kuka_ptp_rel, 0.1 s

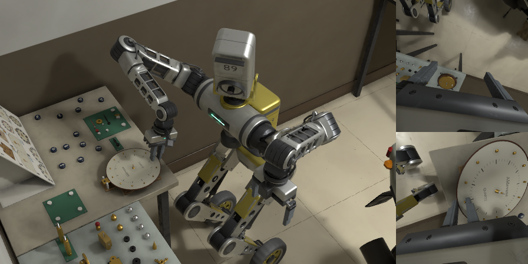R joints 129 32 -113 136 -82 71 14, 322 -104 42, 25 -3 -97, 96 -11 26, 19. L joints 0 143 4 67 140 -111 -11, 325 466 334, 0 0 -100, 0 100 0, 110. Torso joints 233. Base. Camera 1021 1009 1469, -45 -55 -70, -78 62 1

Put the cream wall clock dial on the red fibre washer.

R: PTP_REL {A1 -0.06, A2 0.01, A3 -0.02, A4 -0.04, A5 0.04, A6 -0.01, A7 -0.07}
R: GRIP(29.5)
